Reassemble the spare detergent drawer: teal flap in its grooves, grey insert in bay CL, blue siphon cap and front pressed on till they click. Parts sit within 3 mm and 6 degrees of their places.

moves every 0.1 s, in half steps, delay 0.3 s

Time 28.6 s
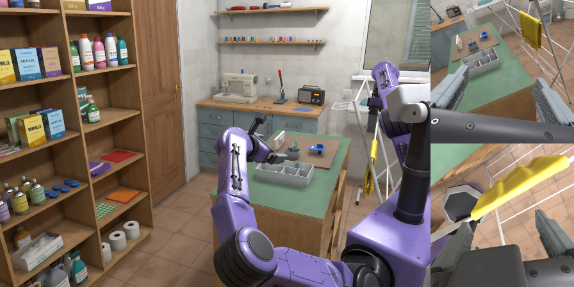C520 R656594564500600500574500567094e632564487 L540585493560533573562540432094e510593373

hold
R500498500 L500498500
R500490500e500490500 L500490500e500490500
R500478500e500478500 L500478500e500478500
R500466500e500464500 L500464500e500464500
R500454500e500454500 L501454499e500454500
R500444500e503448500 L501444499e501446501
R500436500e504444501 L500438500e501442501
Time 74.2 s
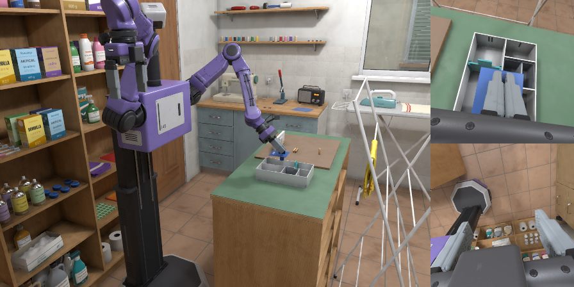C520 R440537469500600500453500412094e435506550 L574635613565569468456500410005e518527673

Le499496484
hold
hold
L500514500501500501500
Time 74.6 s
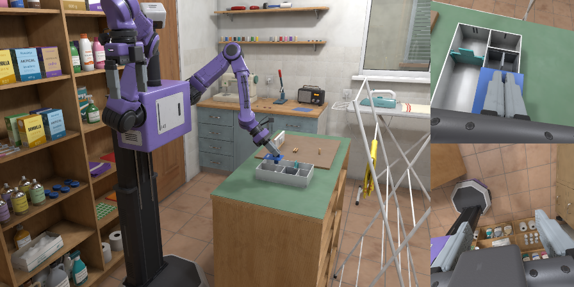C520 R440537469500600500453500412094e435506550 L567636607564569468456500410005e519526666

L499528499
L499544499
L499548499501500501500
L500544500
L500536500
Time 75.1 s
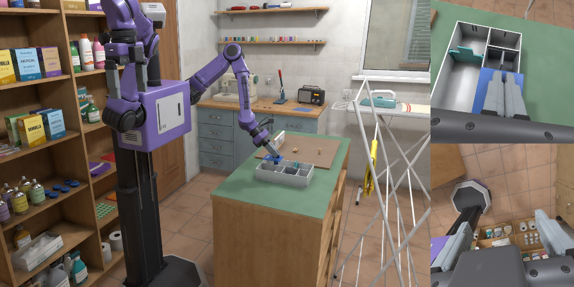C520 R440537469500600500453500412094e435506550 L567639607564570468455500410005e521529664

L499528501
L499522501
hold
L500506500
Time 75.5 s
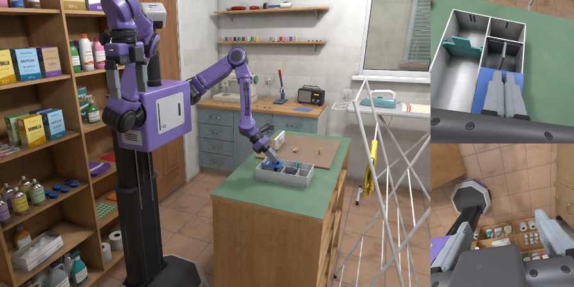C520 R440537469500600500453500412094e435506550 L567646606564570469456500410005e524533663

hold
hold
hold
L500510500
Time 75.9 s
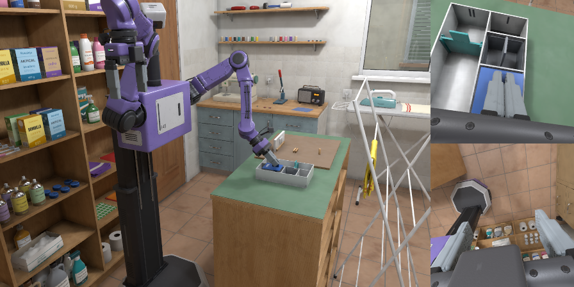C520 R440537469500600500453500412094e435506550 L567649606564570469456500410005e526536663

L500522500
L500530500
L499530501
L500524500
L500518500
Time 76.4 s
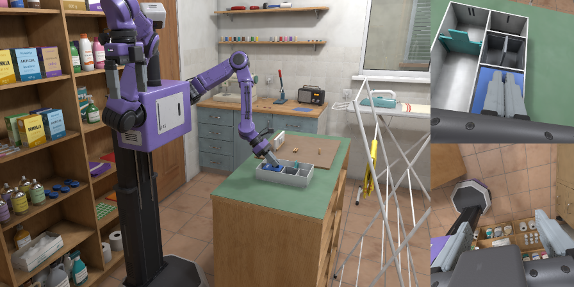C520 R440537469500600500453500412094e435506550 L567651606564570469456500410005e527538662

hold
L500514500
L500514500
hold
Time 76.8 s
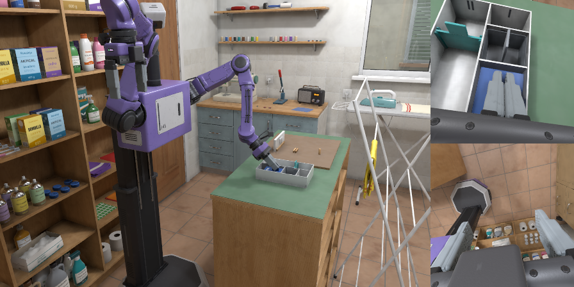C520 R439537469500600500453500412094e435506550 L567653606564570469456500410005e528540662

L500506500
L500500500
L500494500e494488497
L500488500
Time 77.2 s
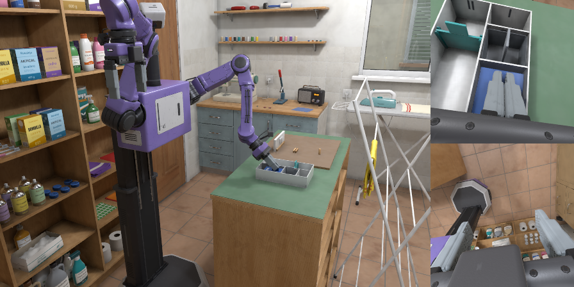C520 R439537469500600500453500412094e435506550 L567653607564570469456500410005e528541662

L500486500
hold
hold
hold
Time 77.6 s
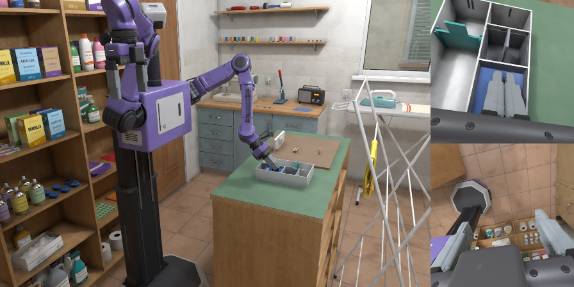C520 R440537469500600500453500412094e435506550 L567653606563571469455500410005e528539662

hold
L500504500
L499508501
L497508500
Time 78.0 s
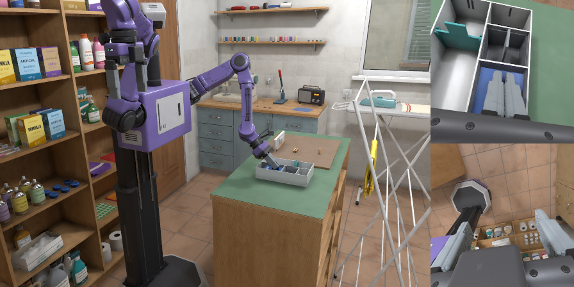C520 R440537469500600500453500412094e435506550 L567652606563571469456500410005e527538662

L497502500500500497521
hold
hold
hold
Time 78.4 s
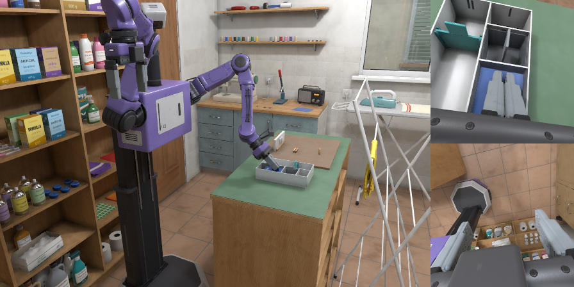C520 R440537469500600500453500412094e435506550 L567653607563571469456500410005e528539662

hold
hold
L500480500
L501460504500498500500
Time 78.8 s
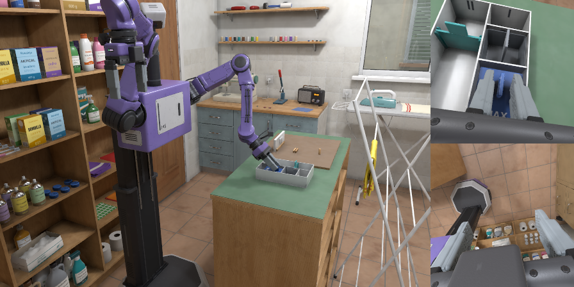C520 R440537469500600500453500412094e435506550 L567653606564570469456500410026e528540662

L507436524500488500500
L512428550501476501500e456434523
L517436575500466500500e454438525
L522452590500458500500
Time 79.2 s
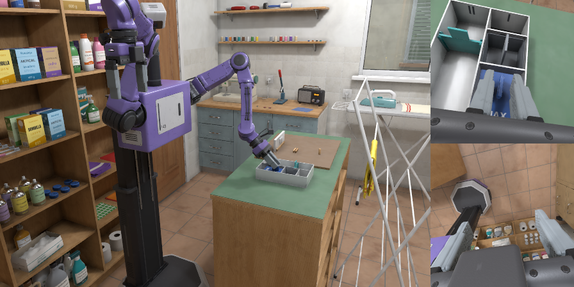C520 R440537469500600500453500412094e435506550 L567648607564570470457500410026e526535664

L522470598500456500500
L525480601500454500500
L522488601501454501500e481482515
L522490601500454500518e486486511
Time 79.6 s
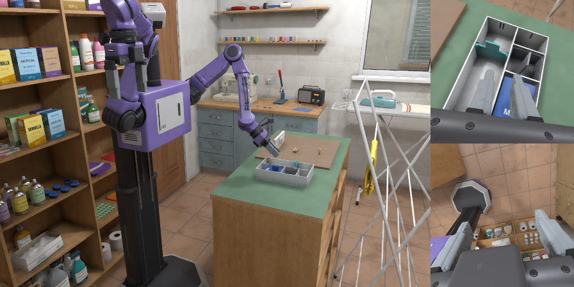C520 R440537469500600500453500412094e435506550 L570639619569570482474500403026e520528667

L521492599500454500500
L521494599500454500500
L521496599501452501500
L519498601501452501500
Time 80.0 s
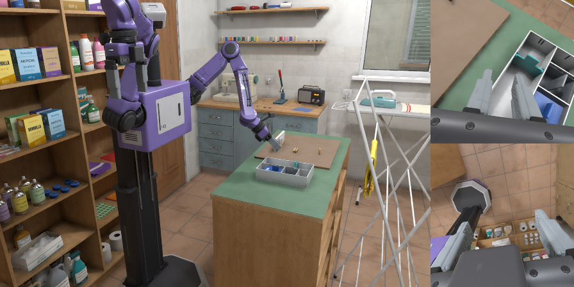C520 R440537469500600500453500412094e435506550 L574636638571571502503499400044e516524672

L519498601503454500500e496498507
L518496599501454499500e496500507
L518496599501454499500e498500507
L517494598500454500500e500502511
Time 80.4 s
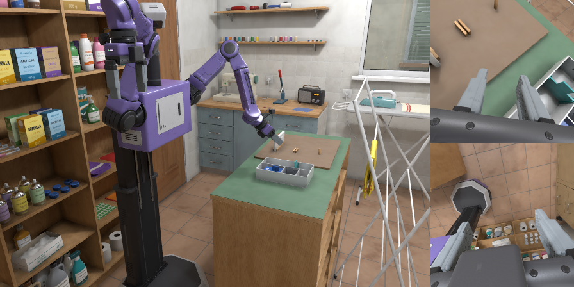C520 R440537469500600500453500412094e435506550 L577636653568571519527500404044e515523674

L517496598500454500500e501506513
L515498596500456500500e503508514
L515498596500456500500e504512513
L515496596501456501500
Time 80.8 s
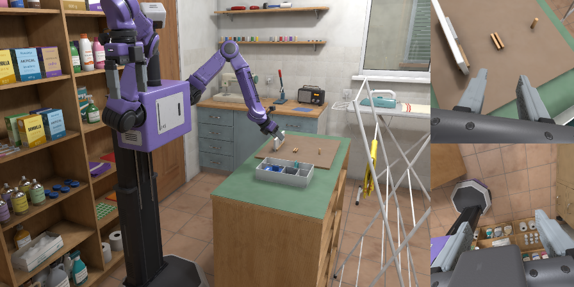C520 R440537469500600500453500412094e435506550 L580635670560571537552500415044e514524676

L514496598501454501500
L512496594500454500500
L511496586500458500500
L510496574500464500500
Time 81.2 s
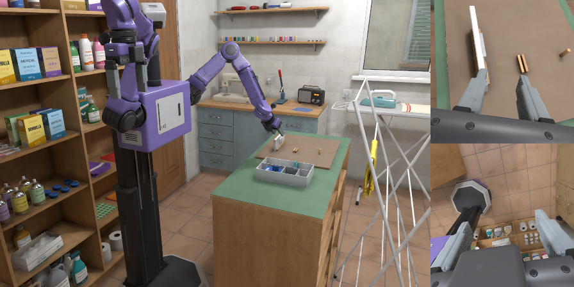C520 R440537469500600500453500412094e435506549 L583635686549571551572500431044e515525678

L507496557500474500500
L505498540500482500500
L502498520501490499500
hold
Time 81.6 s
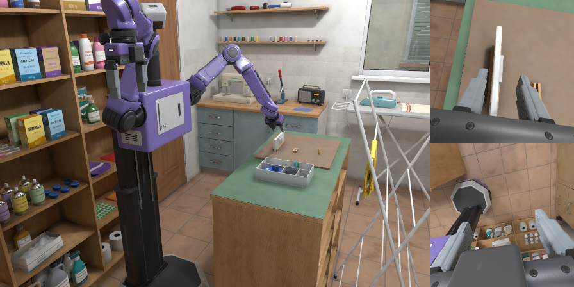C520 R440537469500600500453500412094e435506549 L585634702534571561588500452044e516529682

hold
L500500500
hold
L500502503
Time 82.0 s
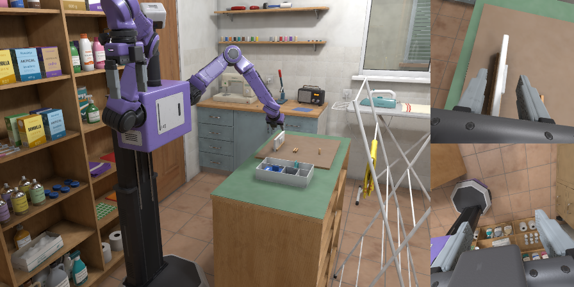C520 R440537469500600500453500412094e435506549 L585634704532571563590500456044e517530683

L504510510
L510522519
L515538530
L519548537500500503500
L519548540
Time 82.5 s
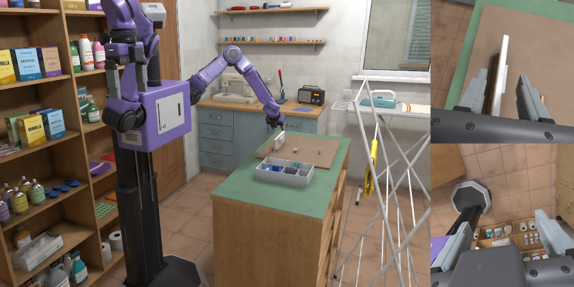C520 R440537469500600500453500412094e435506549 L586635705532571563590500456044e518531683

L518544536
L512534527
L510524519
L504512510
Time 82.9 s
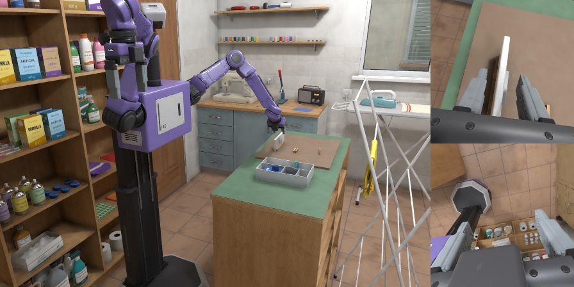C520 R440537469500600500453500412094e435506549 L588642711530571563590501456044e521537685

hold
hold
hold
L500500500500500500460
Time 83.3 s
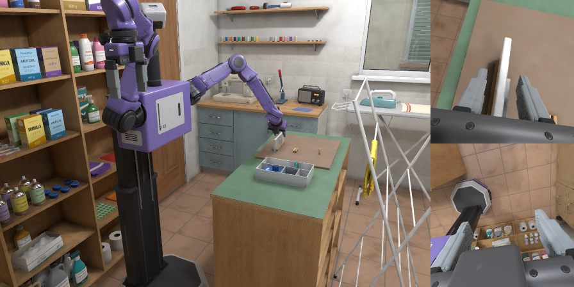C520 R440537469500600500453500412094e435506549 L590647714530571563590501456044e523541686

L500500500500500500460
L500500500500500500460
L500500500500500500485
hold
hold
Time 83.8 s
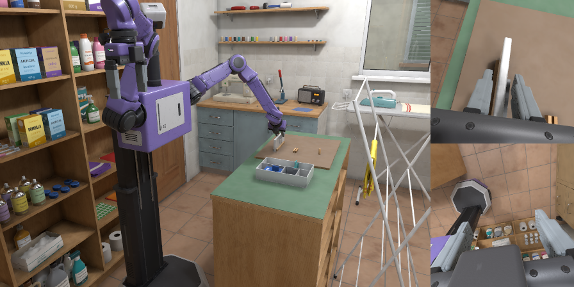C520 R440537469500600500453500412094e435506549 L590647715531571563590501456015e523541686

L500478500e494482494
L497456494
L486434471
L471428441
L455438410
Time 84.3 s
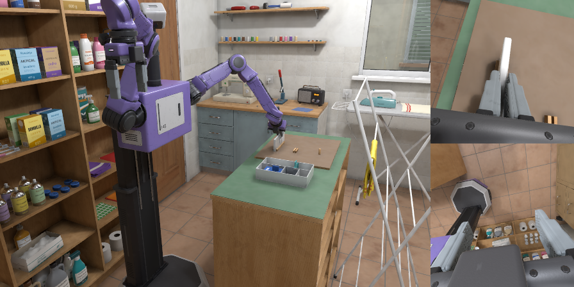C520 R440537469500600500453500412094e435506550 L590645715531571563590501456012e523541686

L445454389
L441474379
L439488376500500500500e493468440
L439496376
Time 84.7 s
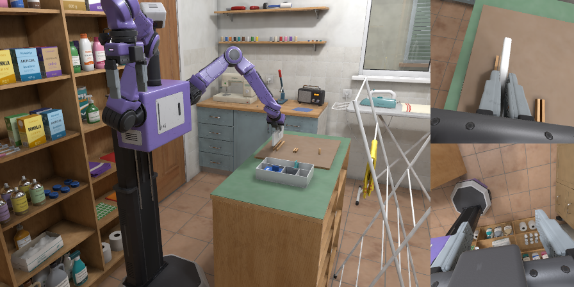C520 R440537469500600500453500412094e435506550 L585634704531571563589500455012e518531683

L437500374
L437502374
L437504374
L437504374
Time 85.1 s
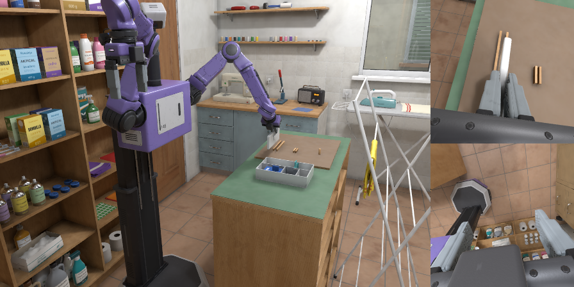C520 R440537469500600500453500412094e435506550 L576632684532571563589500455012e516525674

L439504373e506500428
L437504372e504504424
L437504374e501506424
L441504384
